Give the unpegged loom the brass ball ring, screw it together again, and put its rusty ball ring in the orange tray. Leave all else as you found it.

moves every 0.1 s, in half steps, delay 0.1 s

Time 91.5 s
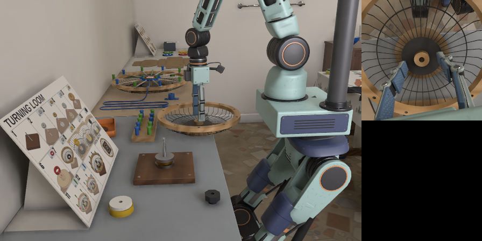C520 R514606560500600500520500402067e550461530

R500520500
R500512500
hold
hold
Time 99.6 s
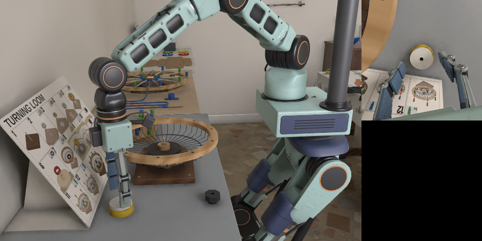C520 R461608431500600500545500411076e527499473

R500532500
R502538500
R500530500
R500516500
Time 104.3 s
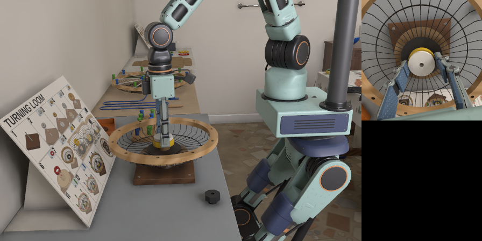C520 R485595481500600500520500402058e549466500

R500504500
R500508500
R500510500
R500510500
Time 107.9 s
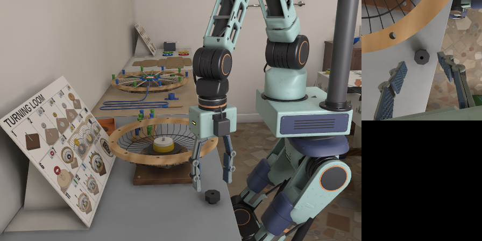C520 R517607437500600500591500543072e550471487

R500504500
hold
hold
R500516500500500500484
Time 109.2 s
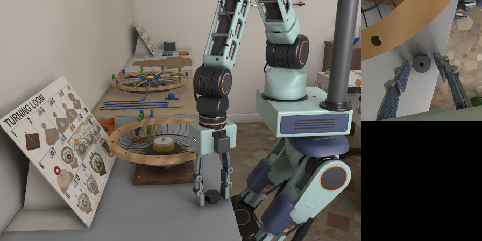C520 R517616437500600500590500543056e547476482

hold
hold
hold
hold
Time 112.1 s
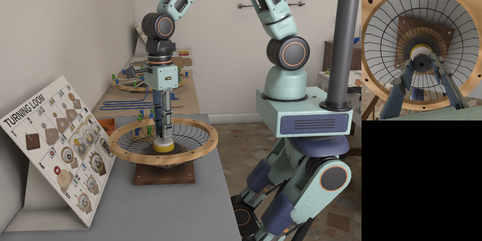C520 R485588481500600500453500588038e543465520

R502508502
R500510502e488506508
R500510500e486506510
R500508500
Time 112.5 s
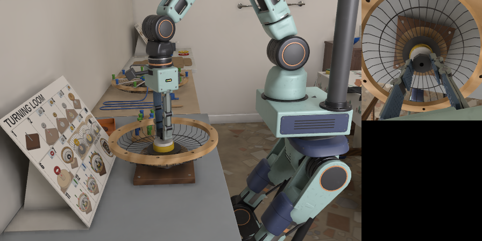C520 R485590481500600500453500588038e542465521

hold
hold
R500504500500528500500
R500504500500560500500
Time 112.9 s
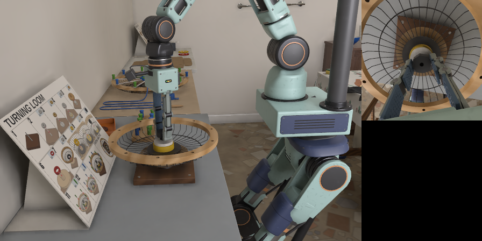C520 R485590481500600500455500589038e541465522

R500504500500586500500
R502504500500604500500
R502504500500610500500
R502504500500612500500
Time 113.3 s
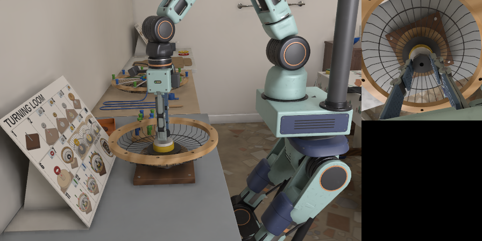C520 R485590481500600500521500598038e543465519

R502504502500612500500
R502504502498610500500
R502504502498610500500
R502504502500612500500
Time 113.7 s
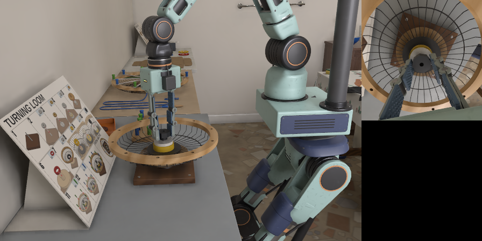C520 R485590481500600500587500550038e544464515

R502504502500610500500
R502504502500612500500
R502504502500612500500
R502504502500612500500
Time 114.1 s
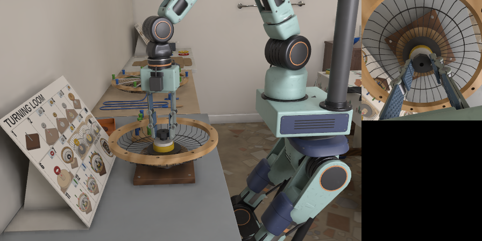C520 R485591481500600500595500469038e546464511

R502502502500612500500e513500474
R504502502500614500500
R504502502500612500500
R504502502500612500500
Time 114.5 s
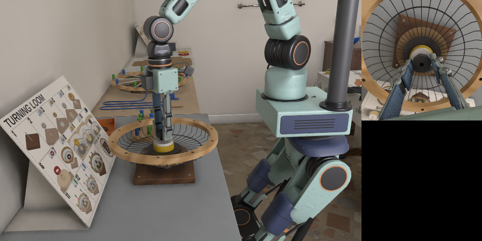C520 R485591481500600500541500409038e549464506

R504502500500612500500
R504502500500612500500
R504502500500614500500
R504502500498610500500
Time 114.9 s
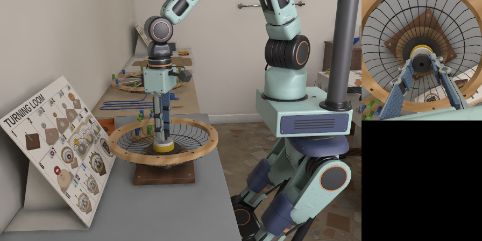C520 R485591481500600500460500409038e551465502

R504502500498612500500
R504502500498612500500
R502502500498612500500e513508470
R502502500500614500500
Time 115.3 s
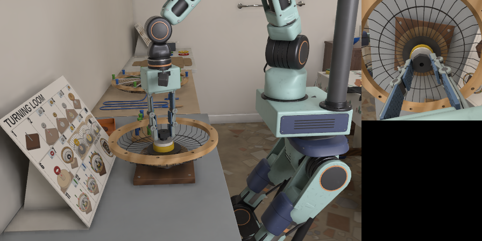C520 R485591481500600500405500468038e552466497

R502500500500614502500
R502498500500612502500
R502496500500612500500
R502494500500608500500
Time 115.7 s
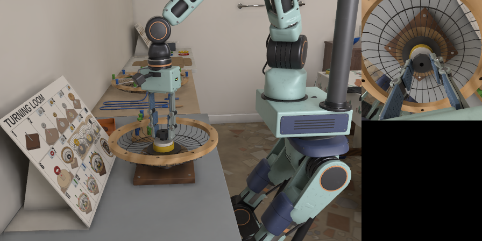C520 R485591481500600500414500551038e555468490

R502492500500592500500
R502492500500572500500
R502490500500542500500
hold
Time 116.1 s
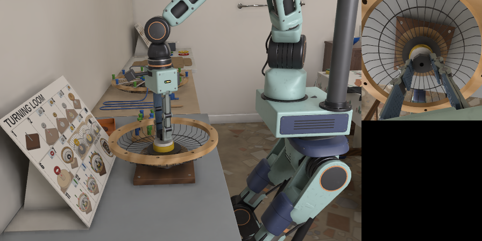C520 R485591481500600500460500592038e557470485

hold
R502498500500500500500
hold
hold
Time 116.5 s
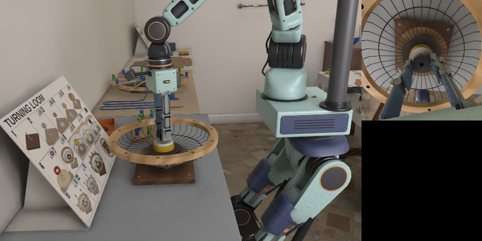C520 R485591481500600500463500593038e557470484

hold
R500500500500500500500
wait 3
R500500500500500500511
hold
hold
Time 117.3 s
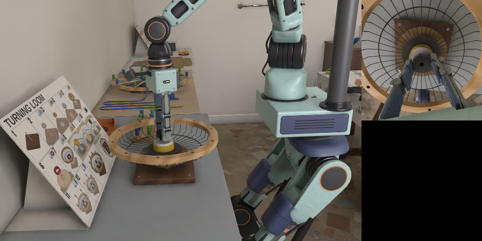C520 R485591481500600500463500593040e557470484

hold
hold
R500496500500480500500
R502492500500452500500
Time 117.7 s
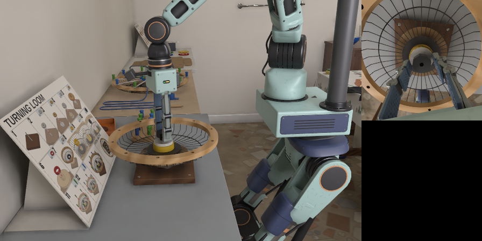C520 R485591481500600500461500592050e557470484

R500494500500424500500
R500498500500404500500
R500500500500394500500
R500500500500392500500
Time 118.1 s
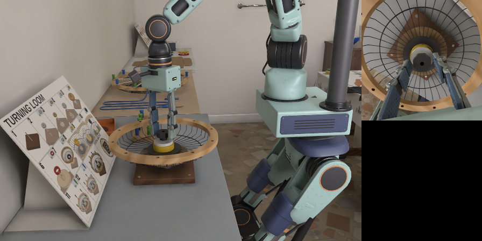C520 R485590481500600500415500552050e556468489

R500500500500392500500
R500500500500388500500
R500500500500388500500
R500500500500390500500
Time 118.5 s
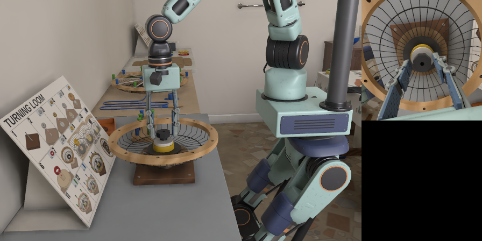C520 R486590481500600500404500472049e554466496

R500500500500390500500
R500500500500388500500
R500502500500390500500
R500502500500390500500
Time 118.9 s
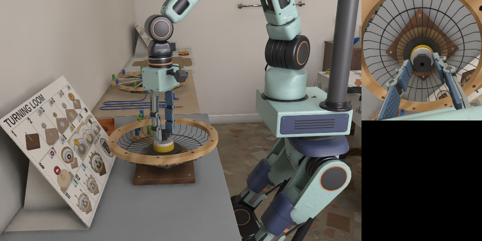C520 R486590481500600500456500410049e551465501

R500500500502390500500
R500500500502388500500
R500500500500388500500e494498514
R500500500500390500500
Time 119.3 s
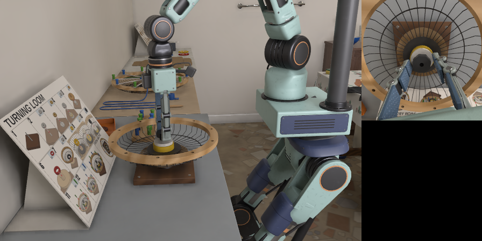C520 R486590481500600500538500407049e549464506

R500500500500390500500
R500502500500390500500
R500502500502390500500
R500500500502388500500
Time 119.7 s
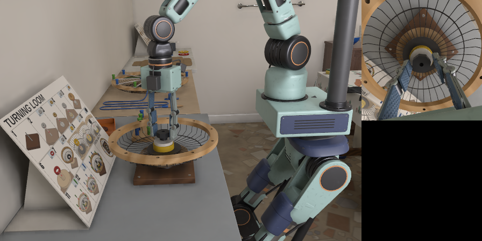C520 R486590481500600500594500466049e548464509

R500500500500390498500
R500500500500392498500
R500502500500392500500
R500502500500392500500
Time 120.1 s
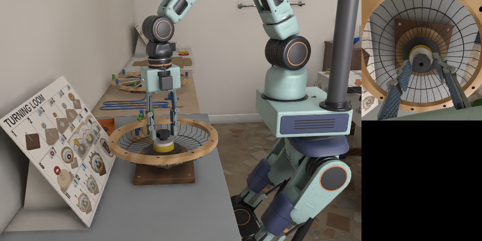C520 R485590481500600500588500548049e545464514

R500500500500392500500
R500500500500388500500e494500514
R502502500500390500500
R502502500500390500500
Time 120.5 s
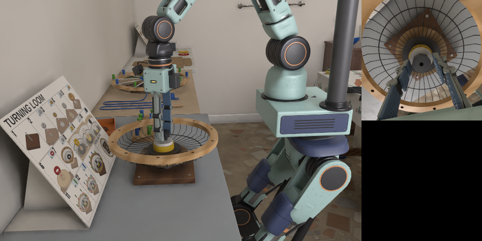C520 R486590481500600500524500597049e543465517

R500500502500400500500
R500500500500418500500
R500500500500446500500
R498500500500478500500
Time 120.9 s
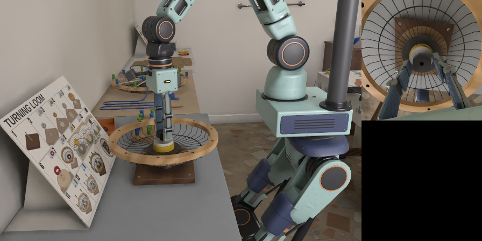C520 R486591481500600500457500590049e541465521

R500500500500496500500
hold
R500500500500500500478
hold
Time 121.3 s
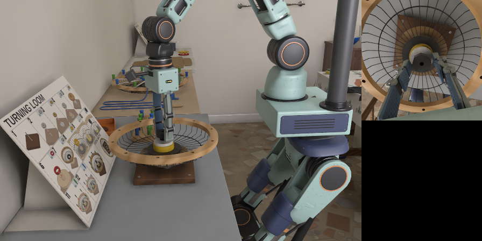C520 R486591481500600500452500588049e541465522

hold
hold
R500500500500502500500
R500500500500520500500
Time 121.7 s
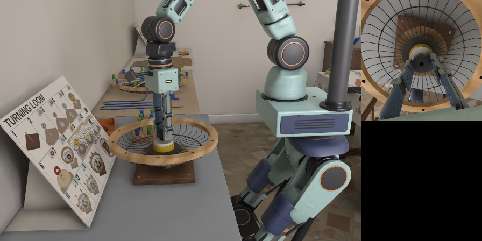C520 R486591481500600500452500588038e541465522

R500500500500546500500
R500500500500574500500
R500500500500596500500
R500500500500604500500
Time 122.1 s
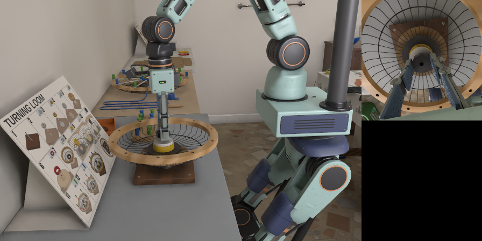C520 R486591481500600500493500600038e542465520

R500500500500610500500
R500500502500612500500
R500500502500610502500
R500500502500610502500
